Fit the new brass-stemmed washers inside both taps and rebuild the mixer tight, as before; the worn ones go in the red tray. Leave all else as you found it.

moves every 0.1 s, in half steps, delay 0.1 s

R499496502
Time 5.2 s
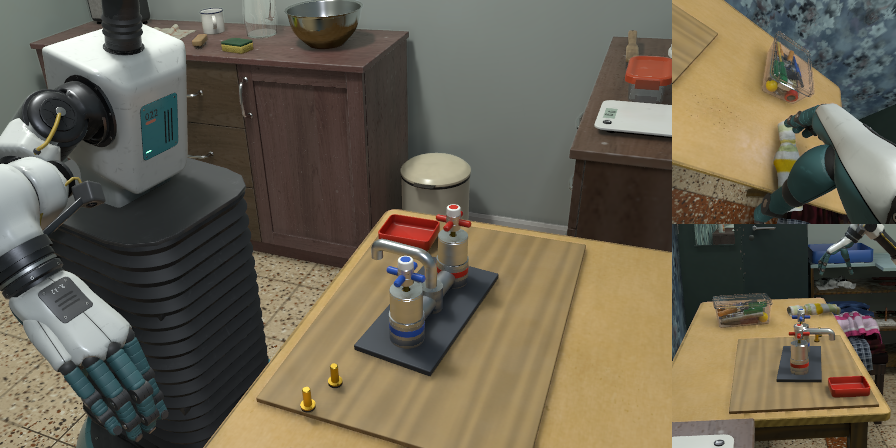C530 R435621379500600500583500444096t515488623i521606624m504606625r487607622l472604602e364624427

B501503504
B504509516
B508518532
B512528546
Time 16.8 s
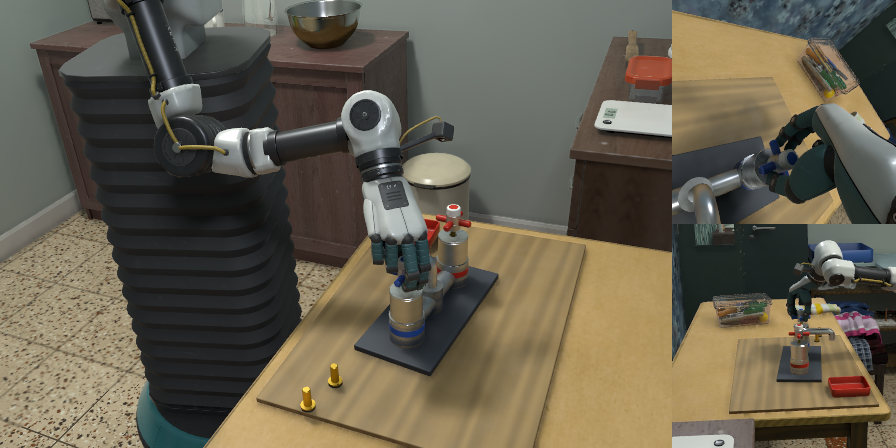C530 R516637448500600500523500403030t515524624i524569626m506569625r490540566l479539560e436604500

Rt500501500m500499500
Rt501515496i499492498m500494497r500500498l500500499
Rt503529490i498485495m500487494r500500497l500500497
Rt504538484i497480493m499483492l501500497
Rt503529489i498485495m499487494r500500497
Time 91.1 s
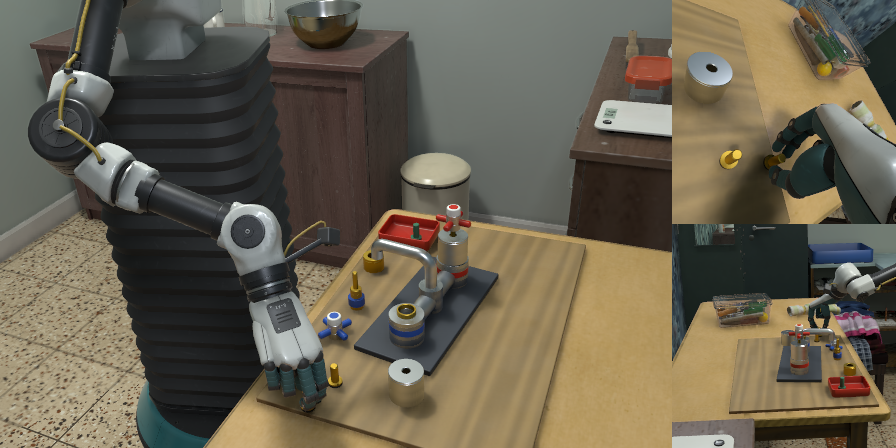C530 R479661418500600500541500409014t515532624i524561626m507561626r490540566l479539559e400589476

Rt500504500i500494500m500494500
Rt500504500i500493499m500494499
Rt500504500i500494499m500494499
Rt500503499i499498499m499499499
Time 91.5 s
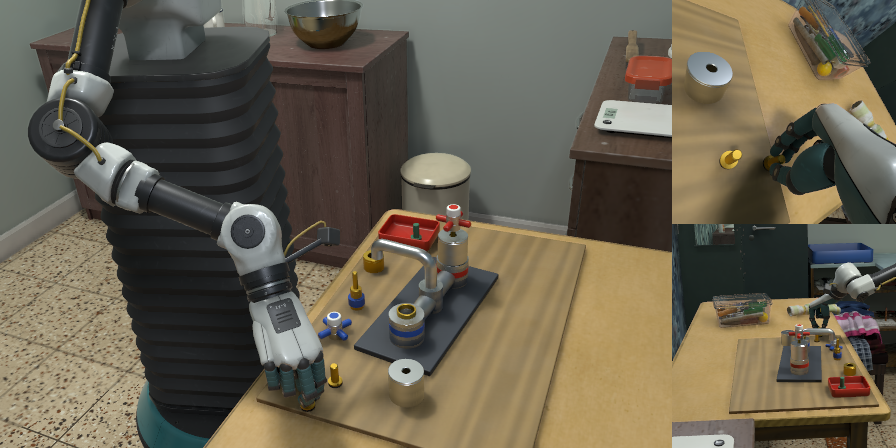C530 R479661418500600500541500409005t515534625i524554626m507555625r490540566l479539559e400589476

Rt501506498i499498499m499499499r500500497l500500498
hold
R501490502t501507498i499496499m500496499r500500497l500500497
R501478502r500500497
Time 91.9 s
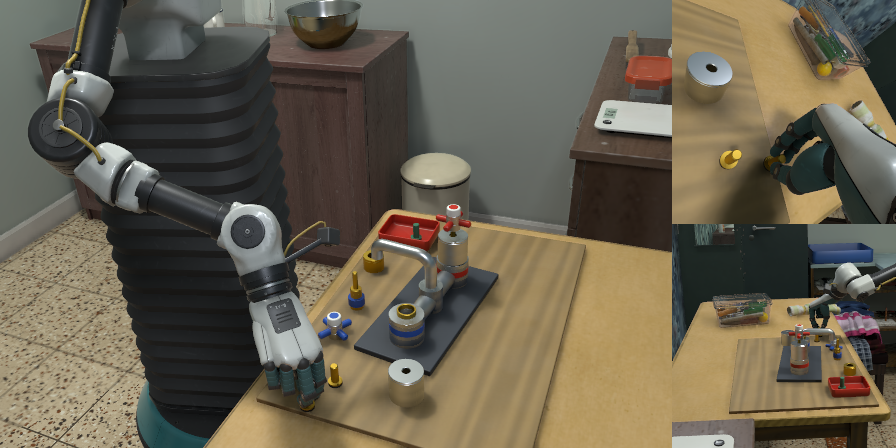C530 R479661418500600500541500409004t515536624i524554626m506555625r490540563l479539557e400589476

R508462509500498500500i499495499r500500497l500501498
R518446518500492500500
R538442534500484500500
R562448551500476500500t500506498r500501499l500501498
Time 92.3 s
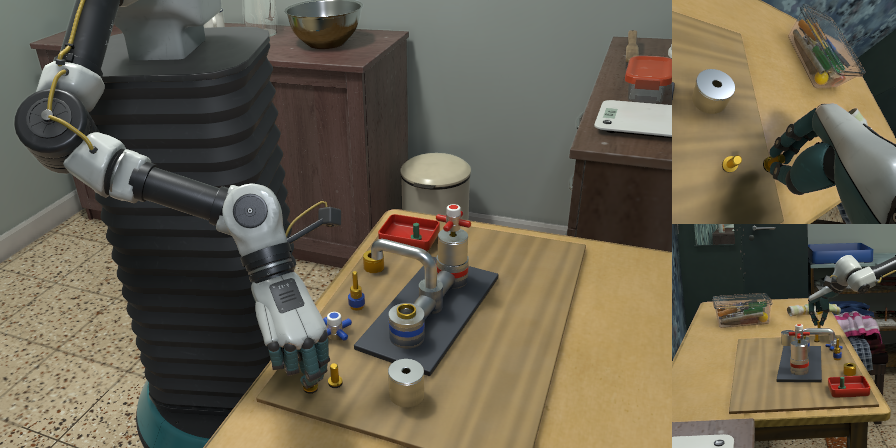C530 R482653420500600500545500411003t515536624i524553626m506554626r490540560l478540555e397584472

R579458567500470500500
R585466573500466500500
R587472573500466500500
R585474573500466500500
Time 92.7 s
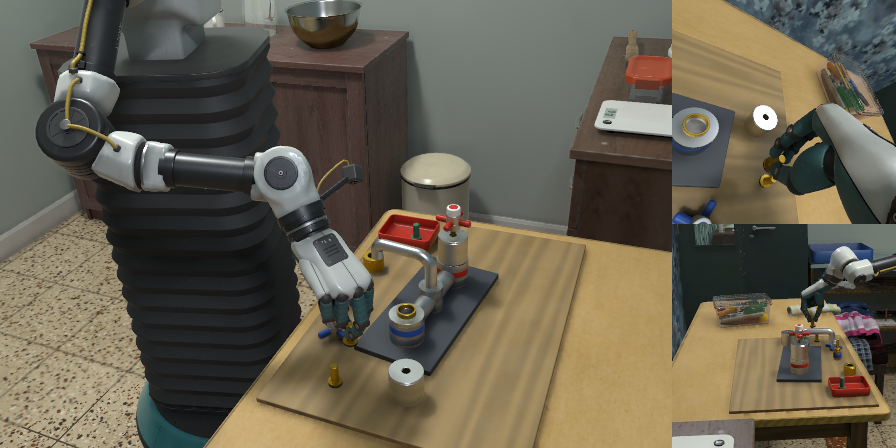C530 R497645433500600500563500422003t515535624i524553626m506554626r490541560l478541553e403589475

R577476566500466500500
R563480556500466500500
R548488541501470498500
R530500525501478498500
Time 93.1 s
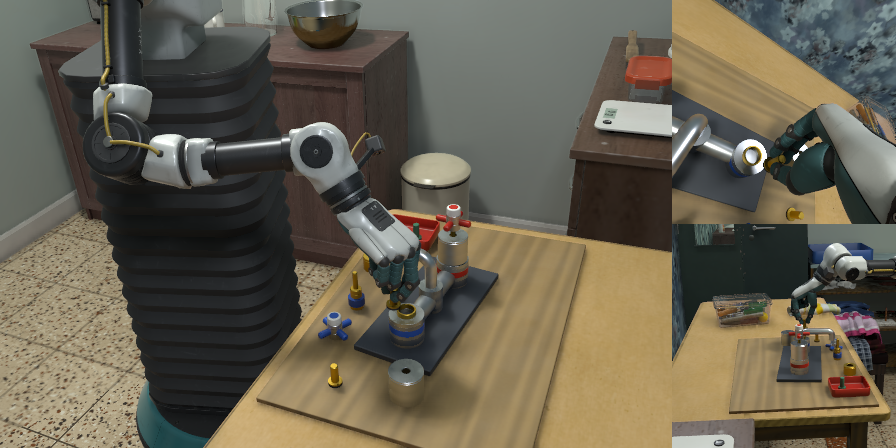C530 R512641446500600500580500440003t515535624i524553626m506554626r490541560l478541553e415597484

R515506515500488500500
R506502508
hold
R499496502
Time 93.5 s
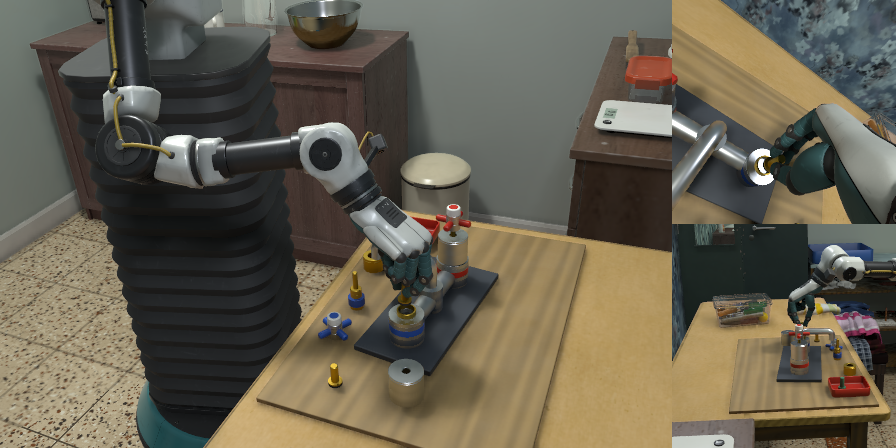C530 R516642448500600500584500446003t515535624i524553626m506554626r490541560l478541553e418599486

hold
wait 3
R498498499
hold
hold
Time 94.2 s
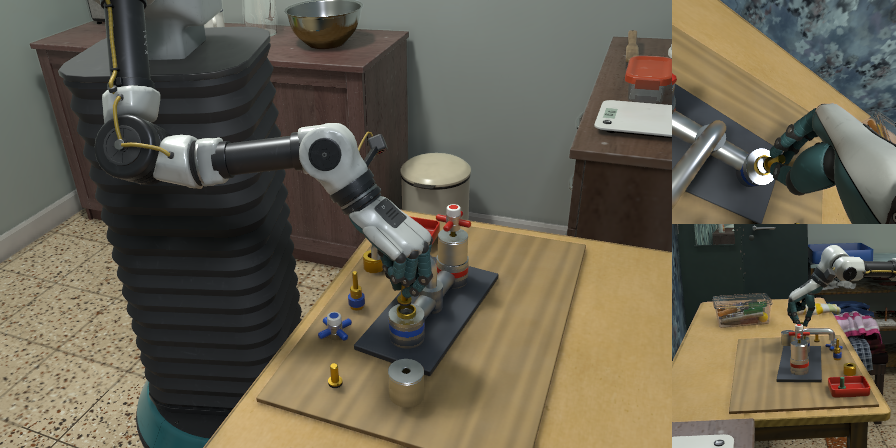C530 R515642448500600500584500446003t515535624i524553626m506554626r490541560l478541553e418599486

hold
R501498502
R503502503
R503504503
R501506502
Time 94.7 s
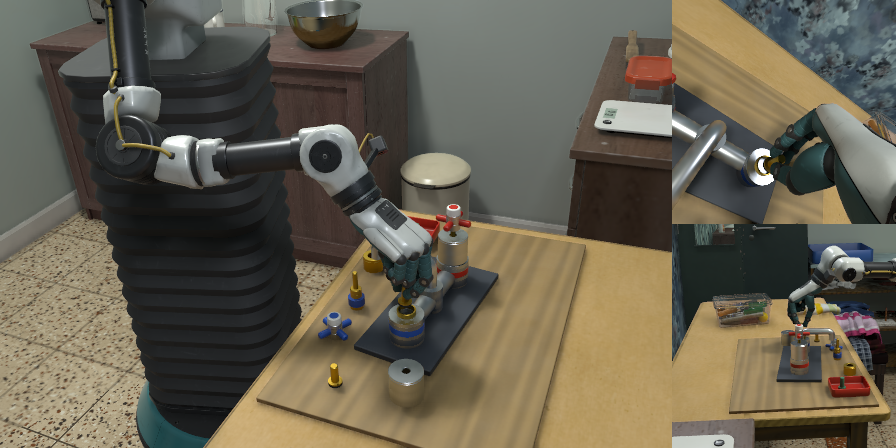C530 R516643448500600500584500446003t515535624i524553626m506554626r490541560l478541553e418599486

R500506500
R499508502
R499508502
R499508502
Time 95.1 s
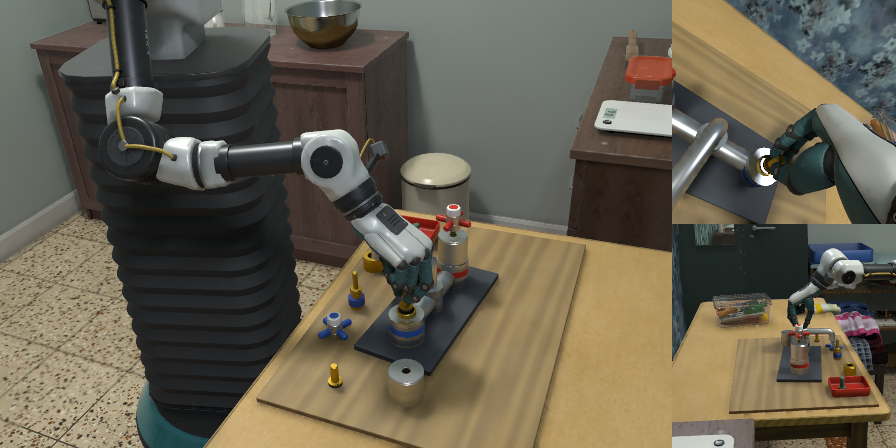C530 R516645448500600500584500446003t515535624i524553626m506554626r490541560l478541553e419600487

R499506502
R499506502
R499508502
R499508502
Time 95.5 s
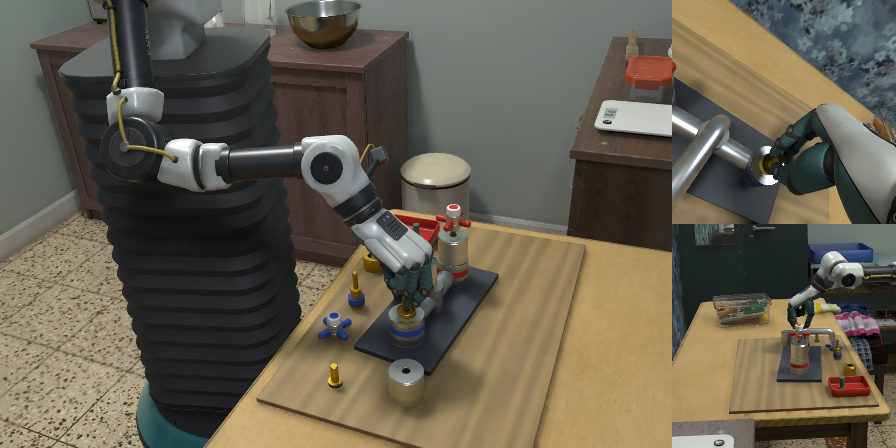C530 R516647448500600500584500446003t515535624i524553626m506554626r490541560l478541553e419601488

R501506502
R501504502
R499502502
hold
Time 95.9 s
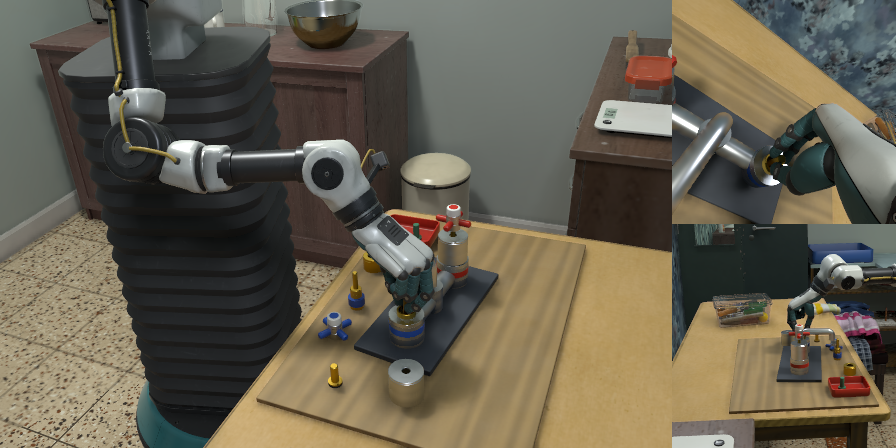C530 R516649448500600500584500446003t515535624i524553626m506554626r490541560l478541553e420601489

hold
Rt500503499i499498499m500499499
R499498502t500500501i500501500m500500501
R499496502t500498500i500502500m500502500
R499494502t500496500i500504500m500504500
R499484502t500490499i501514499m500513499r500500502l500500501
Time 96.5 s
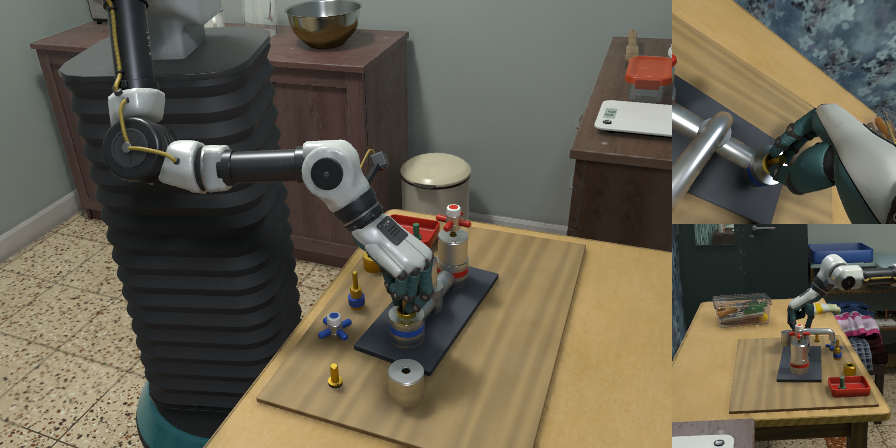C530 R516649448500600500584500446006t515534625i524555626m506555626r490541560l478541553e420601489

R498470506t500485499i500519499m500519499l500500502
R488454519t500491500i499515500m500514500l501498505
R473448536500502500500i499507500m500506500r500500502l501498503
R456462558500504500500l501499503
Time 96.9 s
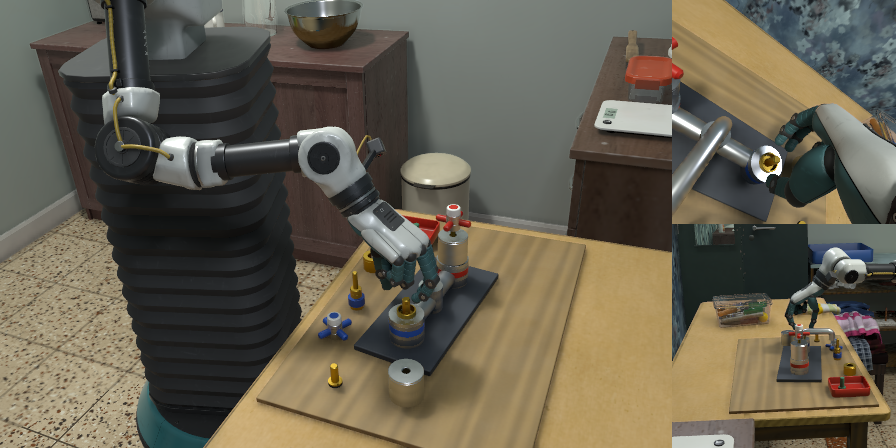C530 R514643450500600500584500446037t515521624i524573625m506573625r490541562l479540557e417600487

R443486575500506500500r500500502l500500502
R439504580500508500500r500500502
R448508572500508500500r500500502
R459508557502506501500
